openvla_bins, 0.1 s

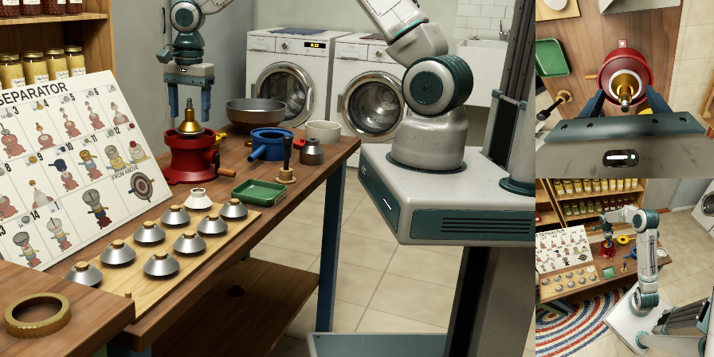R -185 -153 1282, -3 94 34, -91 -17 38, 74. Base. Camera 451, 3 -94 -34

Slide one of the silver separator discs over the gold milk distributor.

128 123 124 128 128 128 172 128 128 128
